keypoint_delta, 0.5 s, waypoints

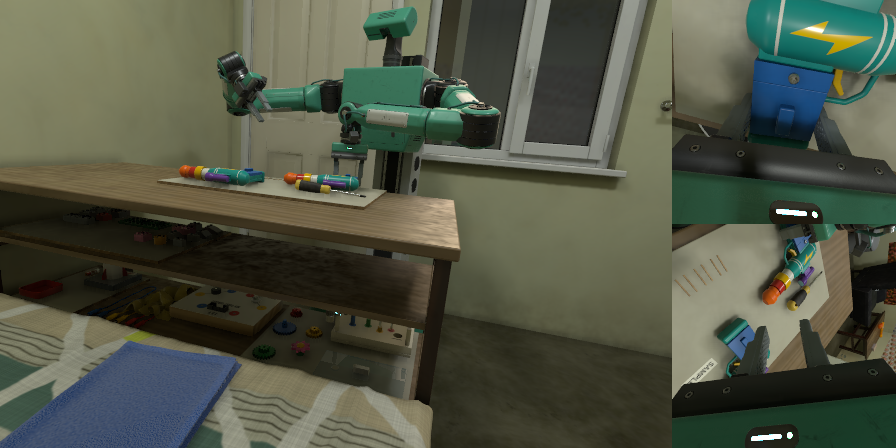R -234 -60 1208, 60 70 -37, 60 -71 -37, 35. L 47 132 1173, 1 100 1, -99 1 12, 64. Camera 921, 2 23 97, 100 -8 0

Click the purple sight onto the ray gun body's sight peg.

R500500500500500500500500500 L500500501486500501514500497
